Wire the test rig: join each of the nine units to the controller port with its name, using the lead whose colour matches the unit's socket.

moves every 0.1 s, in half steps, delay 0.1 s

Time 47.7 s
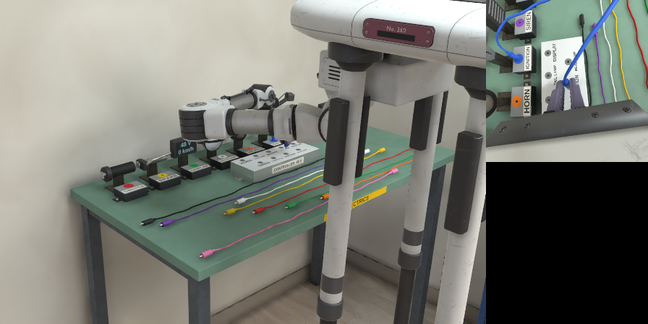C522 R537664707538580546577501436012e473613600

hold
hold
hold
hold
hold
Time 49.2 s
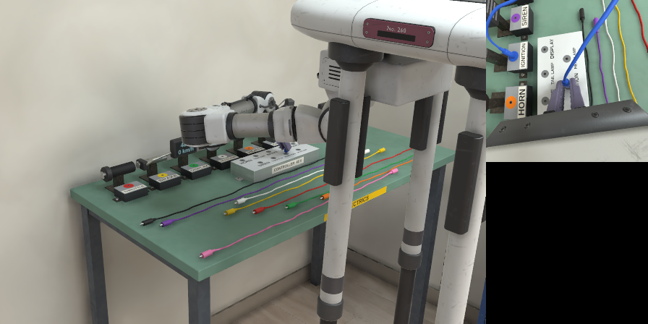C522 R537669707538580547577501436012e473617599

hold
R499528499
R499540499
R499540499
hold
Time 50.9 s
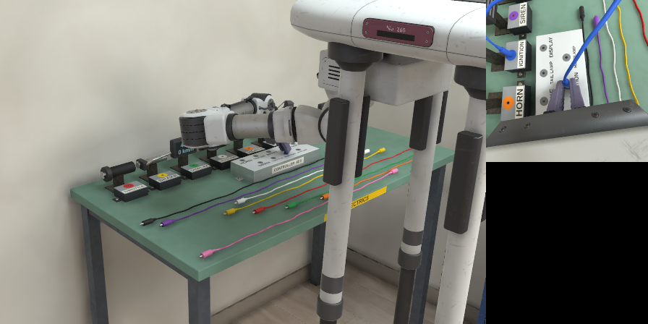C522 R537670707538580546577500436012e473617599

R500500500499500501500
hold
hold
hold
R499496499
R494480492
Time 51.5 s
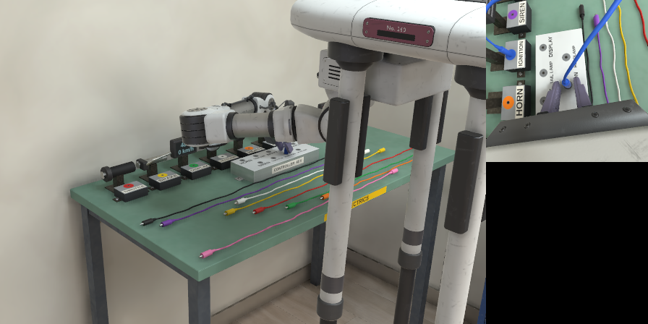C522 R537670707538581546577500436026e473617600

R487460485
R478438474493500504500e490450485
R471424467485500513500
R466412460471500525500
R462402453460500531500e514374529
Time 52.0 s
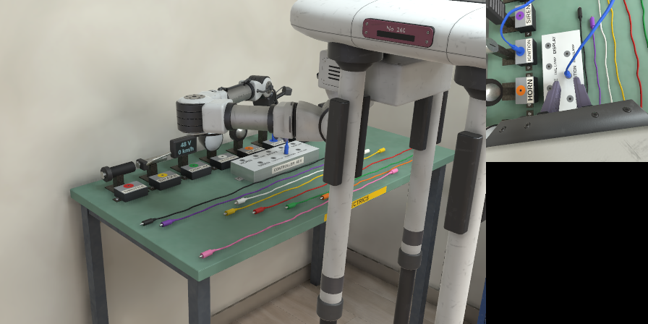C522 R532657701532586540577501436026e471607597

R459394451455500537500e525364534
R454394446453500538500e535372533
R444412437460500542500e532394513
R427436426469498545500e517434491
R411476414476500543500e499466463
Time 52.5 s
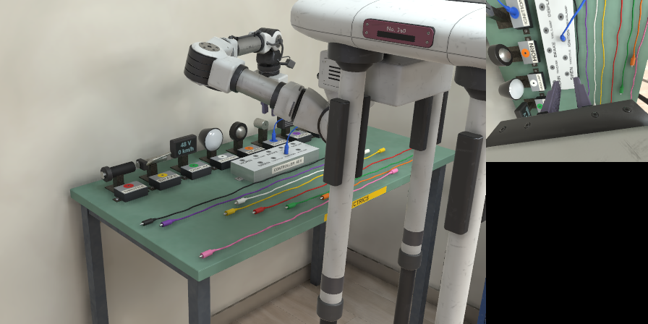C522 R522634689505599509577503436026e477577603

R403514407480502539500e490478444
R403540404479506535500e489484441
R405548406476508532500e493488449
R408552408470508529500e494492459
R409552407467508527500e496492466
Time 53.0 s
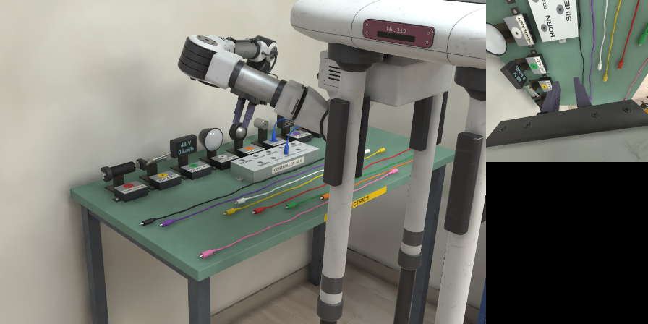C522 R498636667472595491572515432026e476571590

R412552407467508524500e495496465
R415552404467508524500e495498468
R417552404468508522500e496500472
R417552404468506522500e496504475
R417554404470504524500e495508479
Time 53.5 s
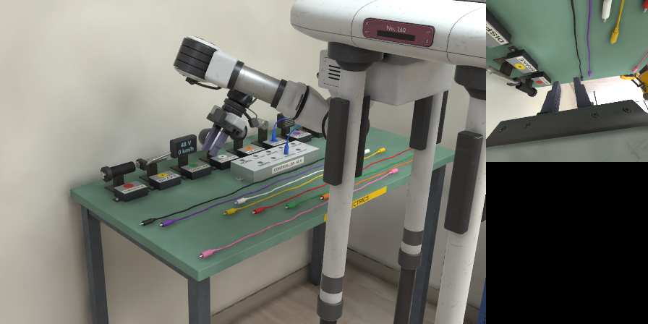C522 R476650643451581469564509424026e474570582

R419556405470502524500e494514486
R422554411472498521500e491522489
R428554416478492518500e488530489
R438550426483488512500e488530486
R451544438489486506500e489528482
